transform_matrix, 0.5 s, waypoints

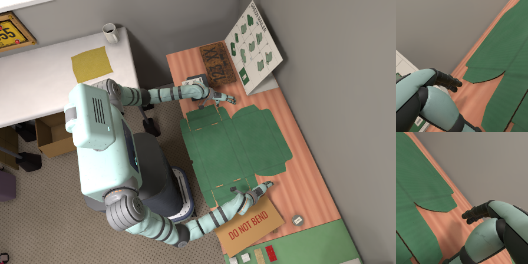R 579 -241 888, 33 9 -94, 91 26 34, 81, tips 13 -10 103, 18 89 104, 3 90 105. L 557 252 888, 33 -10 -94, -90 26 -34, 81, tips 13 10 103, 18 -89 104, 3 -90 105. Base. Camera 278 -418 2202, 6 39 -92, 96 -27 -5
right matrix: -0.273 0.905 0.326 0.579 0.962 0.256 0.095 -0.241 0.002 0.339 -0.941 0.888; gripper: 0.081; thumb: 0.013 -0.010 0.103; index: 0.018 0.089 0.104; middle: 0.003 0.090 0.105
left matrix: -0.281 -0.902 0.327 0.557 -0.960 0.264 -0.095 0.252 0.000 -0.340 -0.940 0.888; gripper: 0.081; thumb: 0.013 0.010 0.103; index: 0.018 -0.089 0.104; middle: 0.003 -0.090 0.105
base: 0.000 0.000 0.000

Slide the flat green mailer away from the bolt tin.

right matrix: -0.273 0.905 0.326 0.579 0.962 0.256 0.095 -0.242 0.002 0.339 -0.941 0.882
left matrix: -0.280 -0.903 0.327 0.556 -0.960 0.264 -0.094 0.253 -0.002 -0.340 -0.940 0.883
